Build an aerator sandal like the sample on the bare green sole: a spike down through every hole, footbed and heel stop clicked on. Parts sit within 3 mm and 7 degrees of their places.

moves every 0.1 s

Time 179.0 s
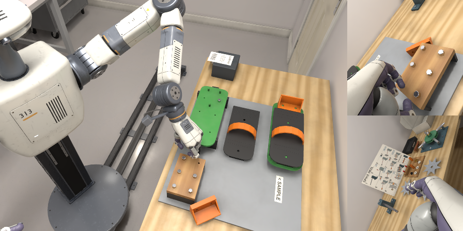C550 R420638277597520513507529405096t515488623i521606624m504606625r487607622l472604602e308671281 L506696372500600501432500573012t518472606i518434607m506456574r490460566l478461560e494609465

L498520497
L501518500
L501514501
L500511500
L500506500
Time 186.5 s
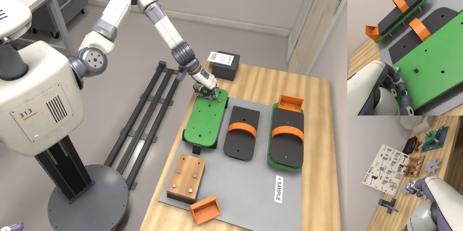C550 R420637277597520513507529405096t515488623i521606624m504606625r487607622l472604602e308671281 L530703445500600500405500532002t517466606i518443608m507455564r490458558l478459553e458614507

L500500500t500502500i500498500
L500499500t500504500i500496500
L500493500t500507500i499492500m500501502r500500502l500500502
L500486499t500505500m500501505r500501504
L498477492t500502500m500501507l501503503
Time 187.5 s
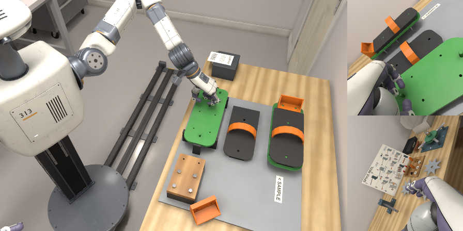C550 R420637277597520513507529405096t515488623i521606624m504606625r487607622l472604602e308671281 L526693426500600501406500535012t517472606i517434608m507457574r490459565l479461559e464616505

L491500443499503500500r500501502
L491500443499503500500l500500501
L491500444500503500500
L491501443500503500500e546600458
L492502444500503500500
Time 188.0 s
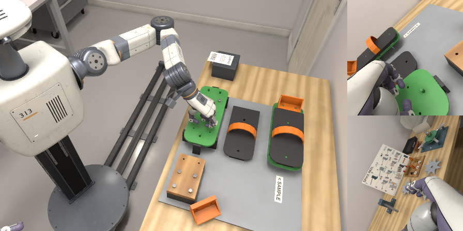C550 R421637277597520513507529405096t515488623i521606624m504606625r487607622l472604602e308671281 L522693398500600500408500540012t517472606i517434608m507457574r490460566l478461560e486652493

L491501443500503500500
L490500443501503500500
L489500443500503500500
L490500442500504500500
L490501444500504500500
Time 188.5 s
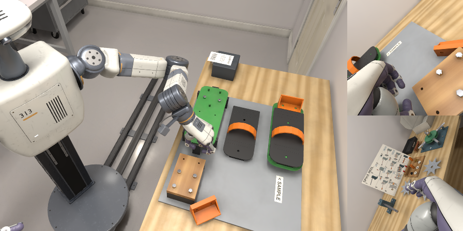C550 R420637277597520513507529405096t515488623i521606624m504606625r487607622l472604602e308671281 L517693371500600500411500545012t517472606i517434608m507457574r490460566l478461560e499677462

L491504447500503500500
L492508454500502500500e507502458
L495514470e503500477
L498518486
L499521497
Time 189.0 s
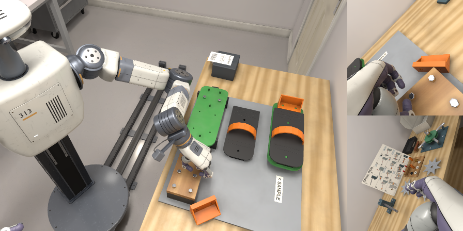C550 R420638277597520513507529405096t515488623i521606624m504606625r487607622l472604602e308671281 L514699355500600501412500547012t517472606i517434608m507457574r490460566l478461560e501679444

L500518500
L500514500
L500511500
L500507500500501500500
hold
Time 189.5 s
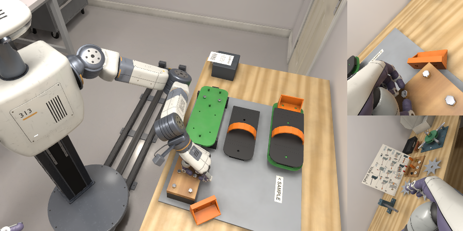C550 R420637277597520513507529405096t515488623i521606624m504606625r487607622l472604602e308671281 L514704355500600500412500548011t517472606i517434607m507457574r490460566l478461560e500682446

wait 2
Lt500495500i500504500
hold
Li500504501
Li500504501
Li500504501
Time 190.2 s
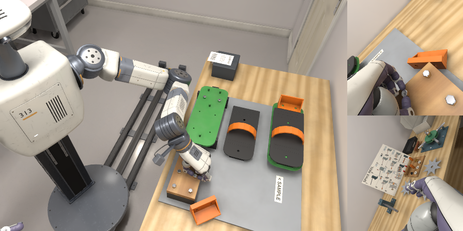C550 R420637277597520513507529405096t515488623i521606624m504606625r487607622l472604602e308671281 L514704355500600500412500548004t517467606i518439608m507457574r490460566l478461560e500682446

Lt500498500i500505500
Lt501497500i501505500
Lt500501500i500501500
Lt501499499i501502499m500500499r500500499l500500499
Lt500497498i500503498m500500497r500500497l501500497
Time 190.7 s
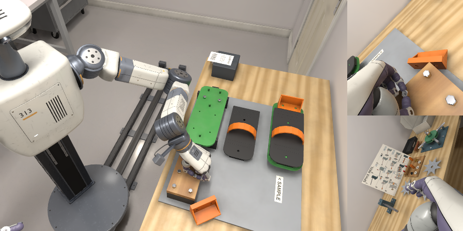C550 R420637277597520513507529405096t515488623i521606624m504606625r487607622l472604602e308671281 L514704355500600500412500548003t517467607i519442608m507457574r490460566l478461560e500682446

L500499500
L500496500t500496498i500503499m500500497r500500497l501499497
L500487500m500500497r500500497l501500497
L500474500i501504499m500500497
L500463500m500500497r500500497l500500498
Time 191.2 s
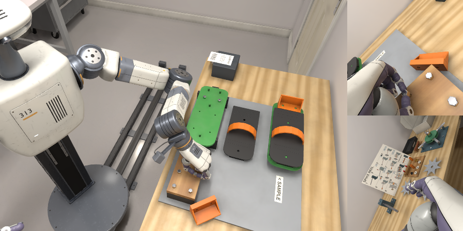C550 R421637277597520513507529405096t515488623i521606624m504606625r487607622l472604602e308671281 L514700355500600500412500548001t517466606i518442608m507456569r491460561l480461555e501680445

L499457500e510478490
L502459507500499500500m500500497r499499498l500499498e510474500
L508466521500498500500
L514478537500497500500
L518489548500497500500m500499499r500499499l500499499
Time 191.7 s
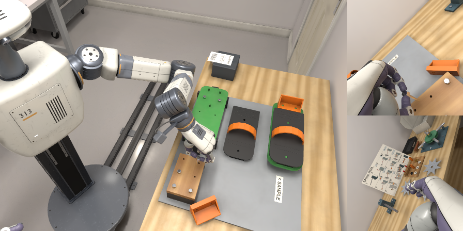C550 R420638277597520513507529405096t515488623i521606624m504606625r487607622l472604602e308671281 L517682361500600500411500546001t517466606i519443608m507456565r490460559l479460553e504669448

L519497554500496500500
L520500556500496500500
L520500555500496500500t501497499i500504498r500499499
L520500555500496500500
L520500555500495501500e473474554
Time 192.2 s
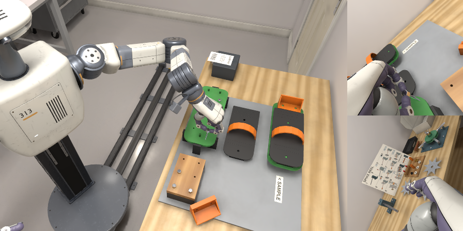C550 R420637277597520513507529405096t515488623i521606624m504606625r487607622l472604602e308671281 L527682388500600500408500540002t518466606i518443608m507456565r490458557l479459552e496661477

L520500556500495500500
L521500556500496500500
L520499556500496500500
L518503550500496500500
L514510539500497500500
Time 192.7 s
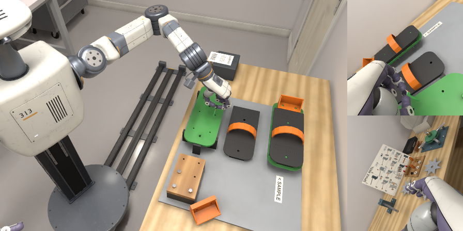C550 R420637277597520513507529405096t515488623i521606624m504606625r487607622l472604602e308671281 L537682415500600500406500533002t518466606i518443608m507456565r490458557l479459552e480640499

L509516525500498500500
L505517512
L502513503
hold
hold
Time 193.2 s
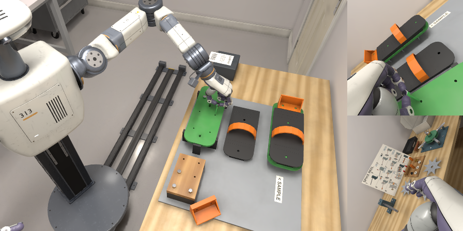C550 R420637277597520513507529405096t515488623i521606624m504606625r487607622l472604602e308671281 L539688421500600500405500531002t518466606i518443608m507456565r490458557l479459552e475634502

hold
L499501500
L499503500
L499505500
L499506500
L500507500
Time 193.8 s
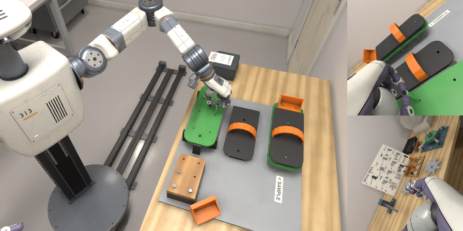C550 R420637277597520513507529405096t515488623i521606624m504606625r487607622l472604602e308671281 L539690421500600500405500531002t518466606i518443608m507456565r490458557l479459552e475634502

L500507500
hold
L500502500
hold
hold
L500504500
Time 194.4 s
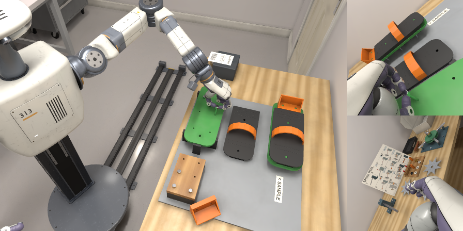C550 R420637277597520513507529405096t515488623i521606624m504606625r487607622l472604602e308671281 L539692421500600500405500531002t518466606i518443608m507456565r490458557l479459552e475634502

L499509500
L499515500
L499519500
L499520501
L499519501
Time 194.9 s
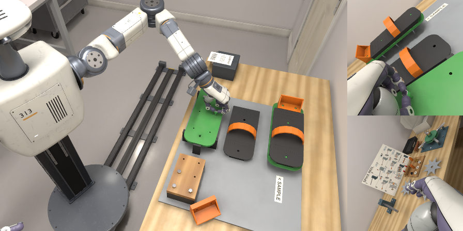C550 R420637277597520513507529405096t515488623i521606624m504606625r487607622l472604602e308671281 L538699421500600500405500531002t518466606i518443608m507456565r490458557l479459552e476635502

L500514501
L500509500
hold
hold
hold
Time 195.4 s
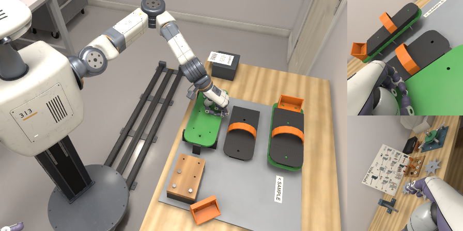C550 R420637277597520513507529405096t515488623i521606624m504606625r487607622l472604602e308671281 L538703422500600500405500531002t518466606i518443608m507456565r490458557l479459552e477636501

L500501500t500499500i501502499
Lt499500500i500501500
Lt500502500i500498500
L500499500t500504500i499495500
L500493500t500507501i499491500m500501502r500500502l500501502
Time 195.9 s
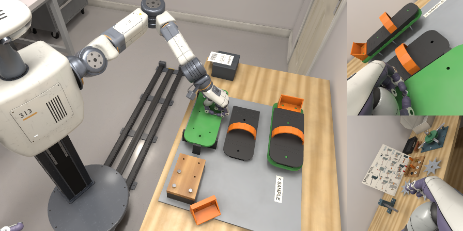C550 R420637277597520513507529405096t515488623i521606624m504606625r487607622l472604602e308671281 L538703422500600500405500531005t517468606i518441608m507456565r490458557l479459552e477636501

L500485499t500505500i499492500m500501505
L496477493t500502500i499496500m500501507r500501506l500502505
L490473483500501500500t500499499m499500506r500500504
L482481468500503500500i500501500m499500504r500500504l500500503
L475491456500504500500r500500502l501500502
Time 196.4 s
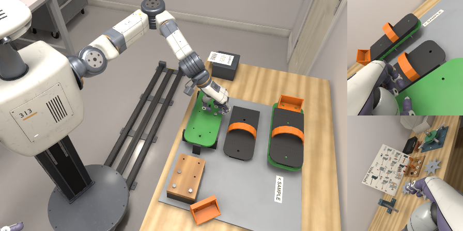C550 R420637277597520513507529405096t515488623i521606624m504606625r487607622l472604602e308671281 L535693415500600500406500533012t517472606i517434608m506457572r490459563l478461557e478638500

L472500450500504500500m500500502r500500502
L471500449500503500500l500500502
L470500449500503500500r500501501l500500501e531550458
L470500449500504500500l500500501
L470500449500504500500r500501501
